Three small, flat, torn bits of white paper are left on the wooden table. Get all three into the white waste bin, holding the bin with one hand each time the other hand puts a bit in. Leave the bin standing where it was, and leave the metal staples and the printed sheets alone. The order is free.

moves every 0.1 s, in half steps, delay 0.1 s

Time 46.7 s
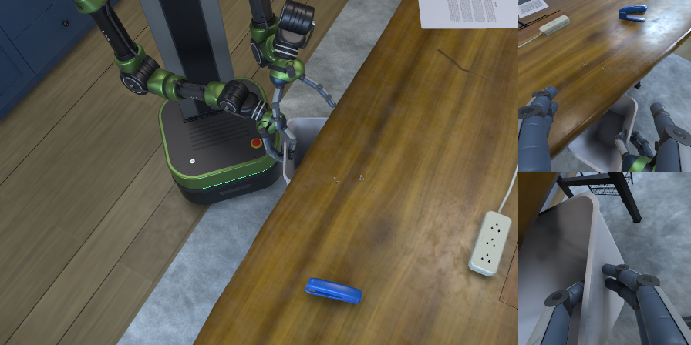C559 R497795442533575443407536494000t500491645i512505645m488506646e388769511 L512739438533567434406520474126t500575645i512426647m488426647e491768527

R447514416501516498500 L522472398505506506500
R435516400501518498500 L524466384504506508500
R429516393500520500500 L526464380504506508500
R428516391500522500500 L526462380504506508500
R428514391500522500500 L526464380504508508500
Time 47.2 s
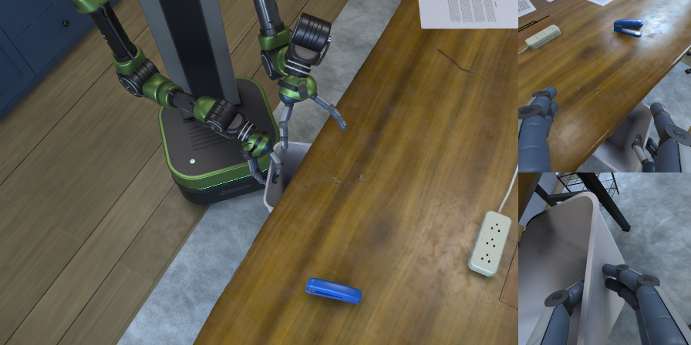C559 R483798420525576440407536507000t500491645i512505645m488506646e387769508 L517731413526572435404516478126t500575645i512426647m488426647e502757501

R428516389500522500500 L526464380504508508500
R428514389498522499500 L526464380504506508500
R428516391498520499500 L524464379505506506500
R428514395498520499500 L524464379503506505500
R437512407500518500500 L524466386503506505500
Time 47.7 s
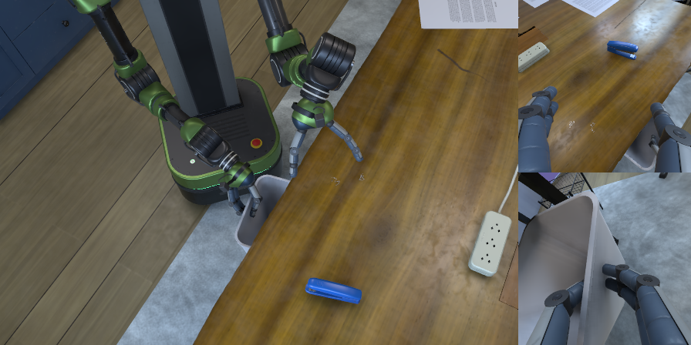C559 R468800398516576436409536520000t500491645i512505645m488506646e389768503 L522723389520575437402512484126t500575645i512426647m488426647e508744484

R448512420500516500500 L525470397502506507500
R464508442500512500500 L519478420
R475506461498508499500 L515486446501504503500
R488504479 L507494471499502502500
hold
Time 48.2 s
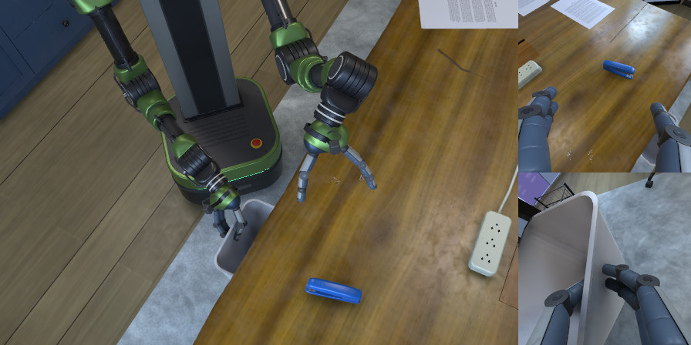C559 R458802384510576435411536529000t500491645i512505645m488506646e390766496 L525717371515577438401509487126t500575645i512426647m488426647e512727471

hold
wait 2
L503504497
R503504499
R503508499t500523487i500487494
R503510499e494512506 Le493506496
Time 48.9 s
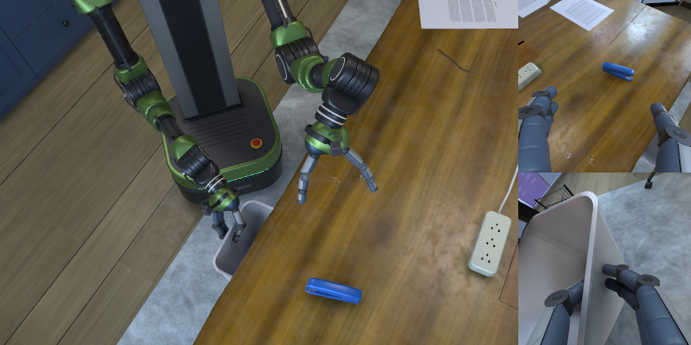C559 R457802383510575435411536529000t500491645i512505645m488506646e391766496 L525717370514577438401508487126t500575645i512426647m488426647e512726470

R502514501e494518506
R502518501e494522506 Le494510492
R502520501e494522506 L503502499e494508492
R503524499e494524506 Le495510490
R503526499e494528506 Le495510490
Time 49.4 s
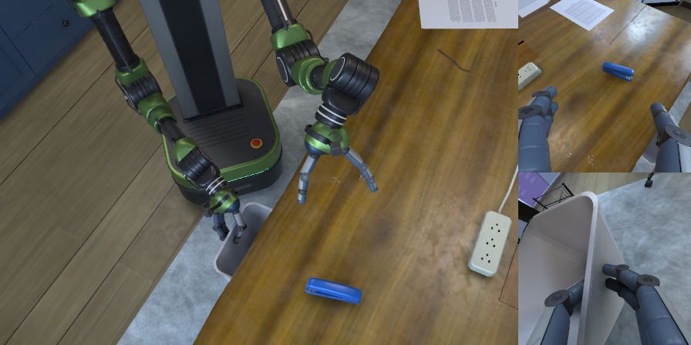C559 R457806383510575435411536529000t500491645i512505645m488506646e390769496 L525717370514577438401508487126t500575645i512426647m488426647e513727469

R503530499e494530506 Le495512488
R502532501e494534506 Le495512488
R502534501e494536506 Le496514486
R502538501e494540506 Le496514486
R503540499e494542506 Le497514484
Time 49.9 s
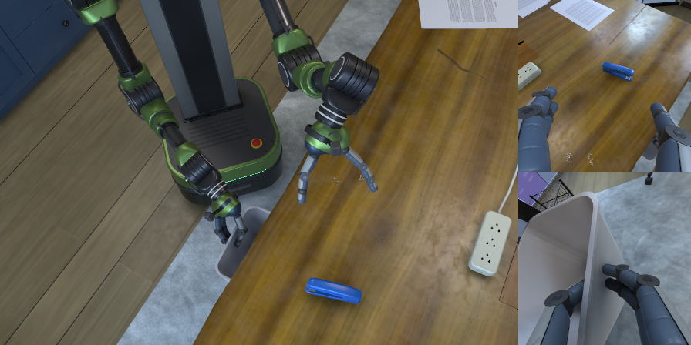C559 R457812383510575435411536529000t500491645i512505645m488506646e390775496 L525717370514577438401508487126t500575645i512426647m488426647e513730467

R503544499e494544506 Le497514484
R503544499e494546506 Le497514484
R502546501e494548506 Le497514482
R502548501e494550506 Le497514482
R502552501e494552506 Le497514482
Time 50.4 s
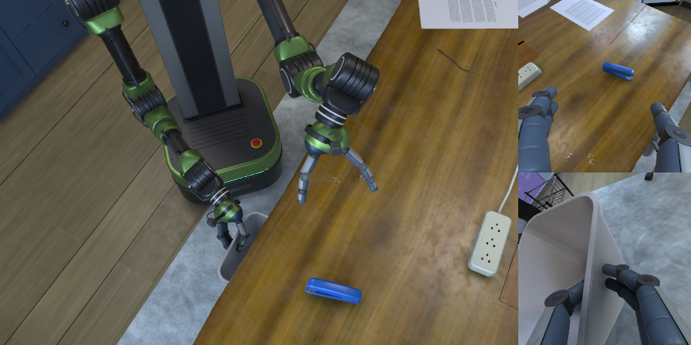C559 R457821383510575435412536529000t500491645i512505645m488506646e390785496 L525717370514577438401508487126t500575645i512426647m488426647e515733464

R503554499e494552506 Le497512482
R503556499e494552505 Le497512482
R502556501e494552506 Le497512484
R500556500e494552506 Le497510484
R500558500e494552506 Le497510484
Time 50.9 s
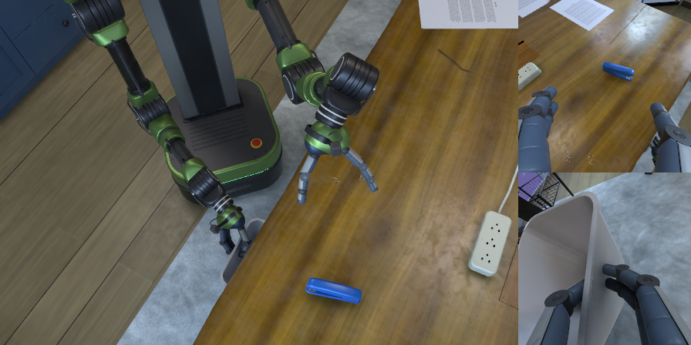C559 R457833383510575435412536529000t500491645i512505645m488506646e390796496 L525717370514577438401508488126t500575645i512426647m488426647e516736461

R501558498e496552505 Le496508486
R503556499e496552505 Le496508486
R502554501e496552505 Le496508486
R502550501e496552505 Le495506488
R502550501e496552507 Le495506488
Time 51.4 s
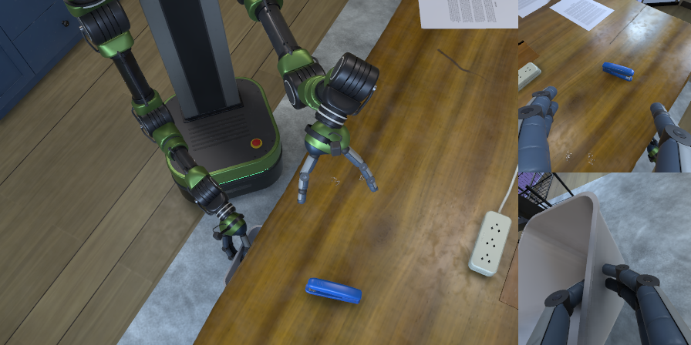C559 R457845383510575435411536529000t500491645i512505645m488506646e390807496 L525717370514577438401508488126t500575645i512426647m488426647e517738459

R502550501e496552505 Le495504488
R502552501e496552505 Le495504490
R502552501e496552505 Le495504490
R503552499e496552505 Le494502492
R503552499e496552505 Le494502492
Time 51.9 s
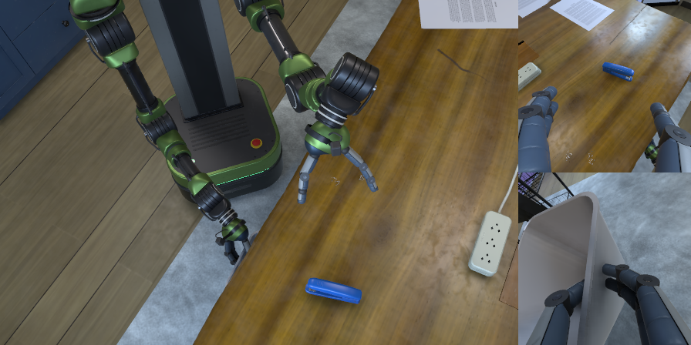C559 R457856383510575435411536529000t500491645i512505645m488506646e390818496 L525717370514577438401508487126t500575645i512426647m488426647e517740457

R500552500e496552505 Le494500494
R500552500e496552505 Le492500493
R500552500e496552505 Le491500495
R502552501e496552505 Le491498495
R502552501e496552505 Le490498497
